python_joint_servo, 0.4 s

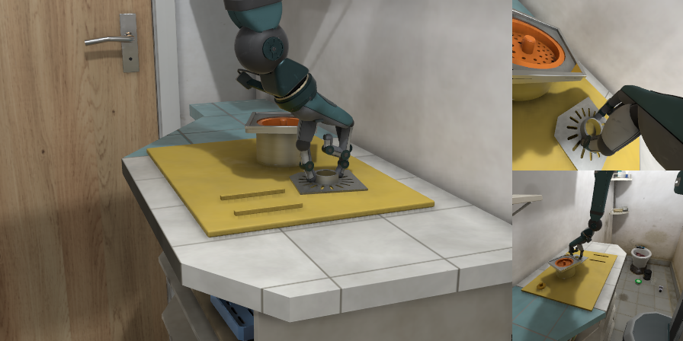R joints -13 83 86 -27 3, 608 144 878, 2 3 -100, 98 19 3, 21, tips 17 21 124, 14 69 125, 6 45 62. Torso joints 936. Base. Camera 276 -839 1186, 21 94 -28, 98 -22 -1
arm.servo_j([-0.227, 1.447, 1.501, -0.479, 0.046])
arm.gripper.move(0.021)
arm.move_thumb(0.017, 0.021, 0.124)
arm.move_index(0.014, 0.069, 0.125)
arm.move_middle(0.006, 0.045, 0.062)
torso.move(0.936)
base.move(0.000, 0.000, 0.000)

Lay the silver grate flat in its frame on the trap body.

arm.servo_j([-0.260, 1.451, 1.512, -0.532, -0.388])
arm.gripper.move(0.006)
arm.move_thumb(0.014, 0.036, 0.121)
arm.move_index(0.017, 0.054, 0.121)
